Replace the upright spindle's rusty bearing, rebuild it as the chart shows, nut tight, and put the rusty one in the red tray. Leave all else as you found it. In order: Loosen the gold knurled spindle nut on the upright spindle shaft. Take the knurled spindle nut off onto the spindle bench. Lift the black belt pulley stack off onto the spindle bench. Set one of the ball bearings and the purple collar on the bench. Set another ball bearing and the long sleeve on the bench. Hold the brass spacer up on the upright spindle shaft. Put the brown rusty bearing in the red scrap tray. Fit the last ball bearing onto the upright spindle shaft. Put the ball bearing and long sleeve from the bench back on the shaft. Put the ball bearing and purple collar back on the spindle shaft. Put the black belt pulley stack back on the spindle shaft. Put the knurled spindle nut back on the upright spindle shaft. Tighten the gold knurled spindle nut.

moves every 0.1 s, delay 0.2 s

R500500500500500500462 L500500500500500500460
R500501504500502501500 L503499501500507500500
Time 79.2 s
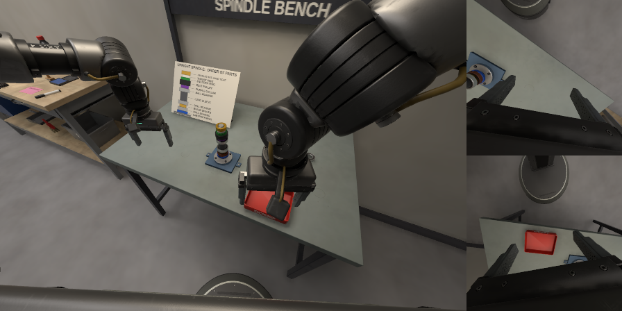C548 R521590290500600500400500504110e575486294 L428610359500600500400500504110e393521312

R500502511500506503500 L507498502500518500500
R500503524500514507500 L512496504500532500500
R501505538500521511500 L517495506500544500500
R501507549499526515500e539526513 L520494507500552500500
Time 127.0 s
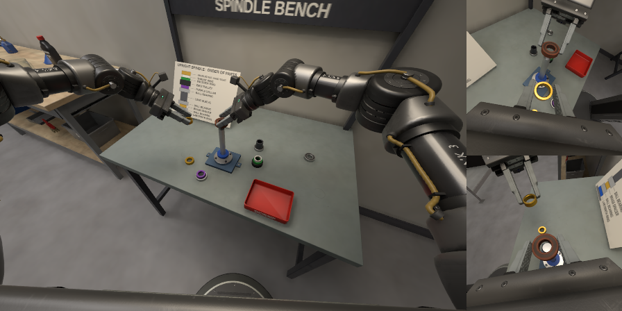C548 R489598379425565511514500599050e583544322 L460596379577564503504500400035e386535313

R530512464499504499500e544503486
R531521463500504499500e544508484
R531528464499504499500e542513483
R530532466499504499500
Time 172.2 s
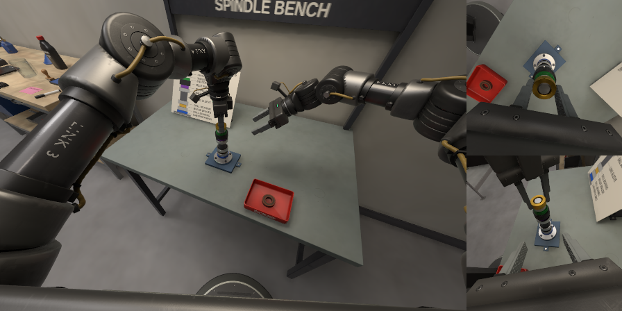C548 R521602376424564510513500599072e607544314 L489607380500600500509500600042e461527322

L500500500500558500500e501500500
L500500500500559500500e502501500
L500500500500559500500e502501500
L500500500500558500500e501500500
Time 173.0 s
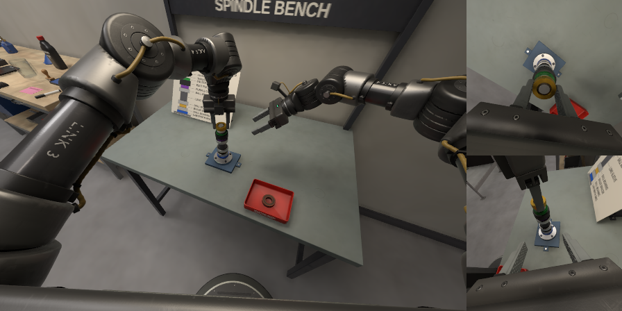C548 R521602376424564510513500599072e608544314 L489607380500600500600500490042e461527322

L500500500500559500500e500500500
L500500500500558500500e500500500
L501500500500559500500e500501500
L501500500500558500500e500500500
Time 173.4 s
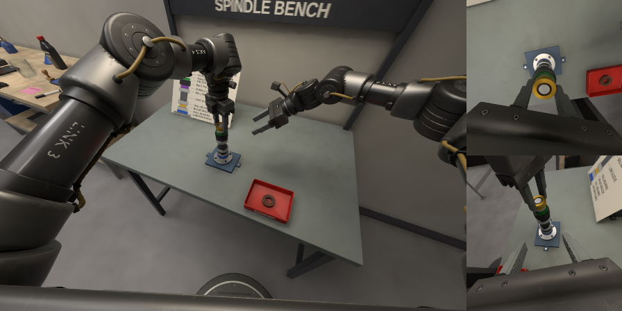C548 R521602376424564510513500599072e608544314 L489607380500600500551500414042e461526322

L501500500500555500500e500498499
L501500500500539500500
L501500500500521500510
L501500500500507500509
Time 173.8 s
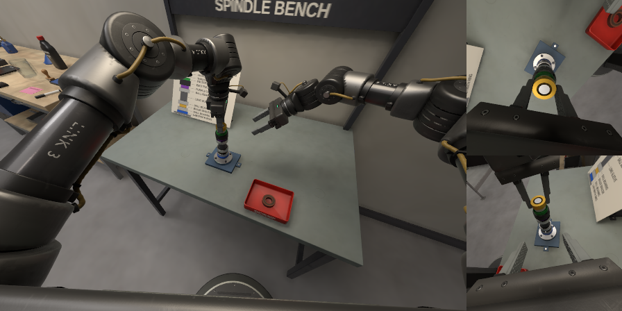C548 R521602376424564510513500599072e608544314 L489607380500600500482500402042e461526322

L500499500500497500500
L500499500500476500500
L499500500500454500500
L499501500500443500500
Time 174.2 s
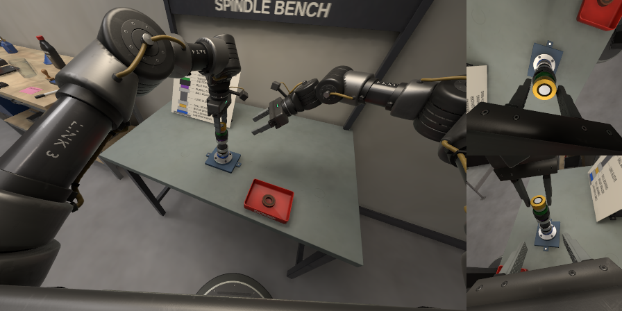C548 R521602376424564510513500599072e607544314 L489607380500600500466500406051e461525321

L499500500500441500500
L500500499500441500500e503506501
L500500499500441500500e500503501
L500500500500441500500e500499500
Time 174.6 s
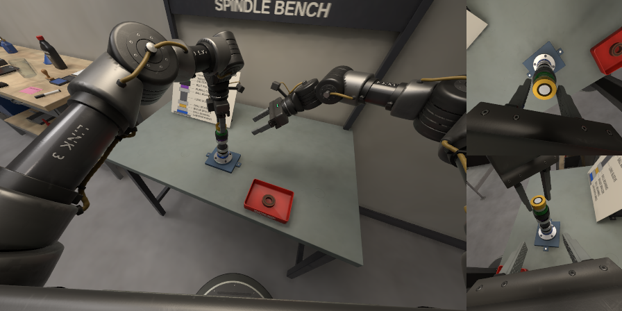C548 R521602376424564510513500599072e607544313 L489606380500600500547500412051e462530323

L500500500500441500500e500499500
L500500500500441501500e500498499
L500499500500441500500e500499500
L500499499500441500500e500501500
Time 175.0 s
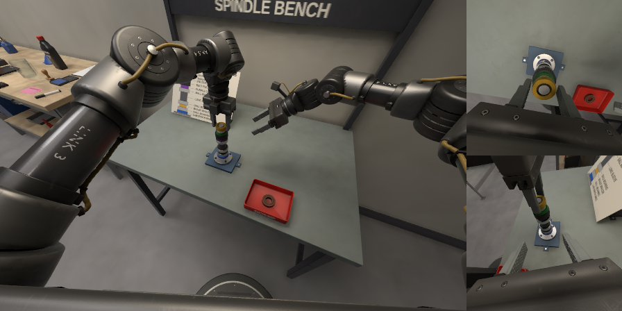C548 R521602376424564510513500599072e608545314 L490607380500600500597500477051e462530323

L499500499500440500500e501500500
L499500500500441500500e500500500
L500499500500441500500e500499500
L500500500500441500500e500500500
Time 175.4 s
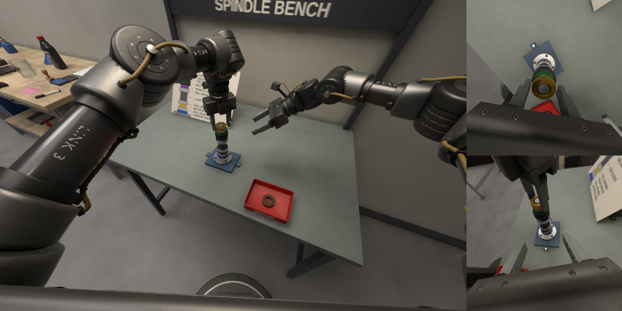C548 R521602376424564510513500599072e607544314 L489607380500600500581500558051e462530323

L500500499500441500500e500500500
L500500500500440500500e500500500
L500500500500440500500e501500500
L500500500500441500500e501500500
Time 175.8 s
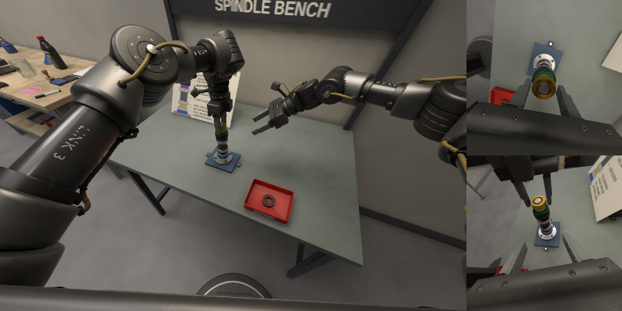C548 R521602376424564510513500599072e607544314 L489607380500600500522500598051e462530323

L500500499500441500500e500500500
L500500499500440500500e500500500
L500500500500440500500e499500500
L500499500500441500500e500500500
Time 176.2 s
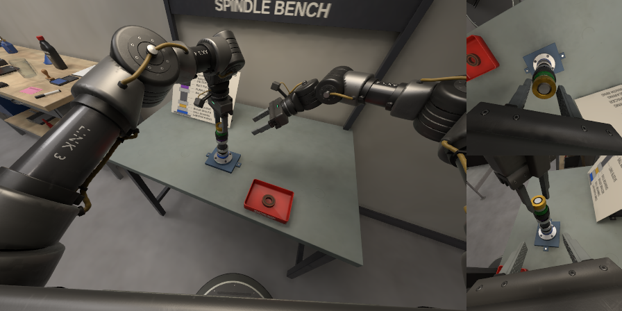C548 R521602376424564510513500599072e607544314 L489607380500600500432500573051e462531323

L500499500500441500500e501502500
L500500500500441500500
L500500500500444500482e505507500
L500500499500465500500
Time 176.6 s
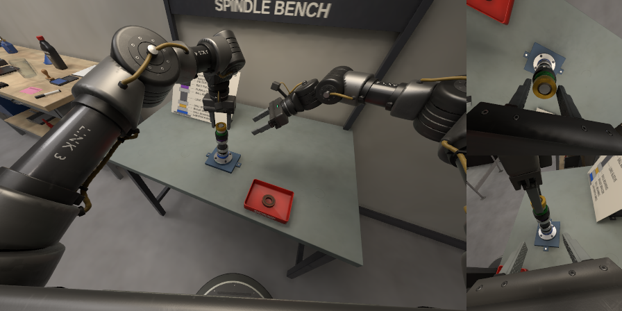C548 R521602376424564510513500599072e607544314 L489607380500600500400500508051e463531323

L499500500500486500500
hold
hold
hold
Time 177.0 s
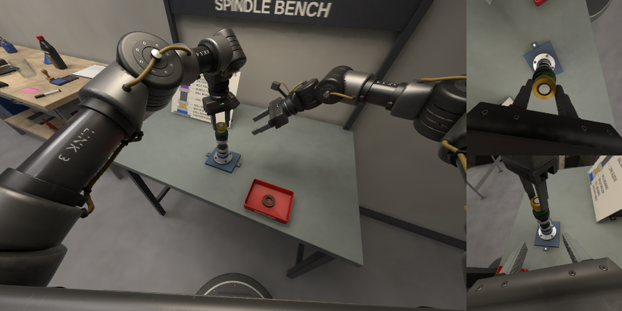C548 R521602376424564510513500599072e608544313 L489606380499600500410499456043e464533322

hold
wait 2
L501500500500523499500
L501500500500547499500
L501500500500558500500
